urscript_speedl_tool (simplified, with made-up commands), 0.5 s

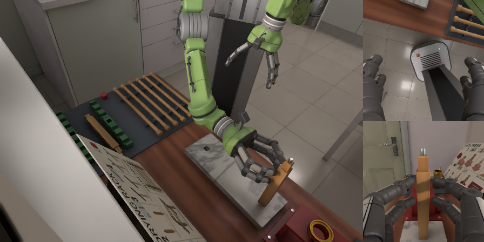R 249 487 318, 63 2 -78, -78 -2 -63, 27, tips 19 -21 145, 18 22 146, -18 21 145, -18 -21 146. L 246 438 653, -14 99 -2, -79 -10 60, 126, tips 18 74 147, 18 -74 147, -18 -74 147, -18 74 147. Base. Camera 652, 4 72 69, 100 -5 0

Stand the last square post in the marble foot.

right: speedl(in_tool([0.040, 0.093, -0.163, -0.02, -0.37, -0.05]), a=5)
right: rq_move(194)
right: set_thumb([-0.002, -0.003, 0.002])
right: set_index([0.000, 0.001, 0.002])
right: set_middle([0.000, 0.000, 0.002])
right: set_ring([0.000, -0.002, 0.002])
left: speedl(in_tool([-0.001, 0.001, 0.000, 0.00, 0.00, 0.00]), a=5)
left: rq_move(0)
left: set_thumb([0.000, 0.000, 0.000])
left: set_index([0.000, 0.000, 0.000])
left: set_middle([0.000, 0.000, 0.000])
left: set_ring([0.000, 0.000, 0.000])
set_base([0.000, 0.000, 0.000])
